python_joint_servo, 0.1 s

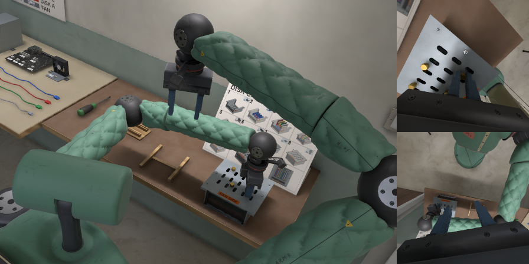R joints 150 31 -96 112 -34 95 -128, 430 -4 482, 0 0 -100, -47 88 0, 54. L joints 92 14 -80 101 93 -99 -154, 670 -156 96, 0 0 -100, -88 -47 0, 13. Torso joints 505. Base. Camera -243 -410 1034, 70 37 -61, 55 -82 13
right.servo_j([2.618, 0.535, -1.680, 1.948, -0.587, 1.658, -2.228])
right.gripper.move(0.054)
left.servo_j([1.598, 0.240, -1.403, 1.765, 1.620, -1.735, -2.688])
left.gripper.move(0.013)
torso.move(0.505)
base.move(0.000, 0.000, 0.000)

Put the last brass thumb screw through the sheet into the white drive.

left.servo_j([1.598, 0.239, -1.403, 1.765, 1.620, -1.734, -2.680])
left.gripper.move(0.028)
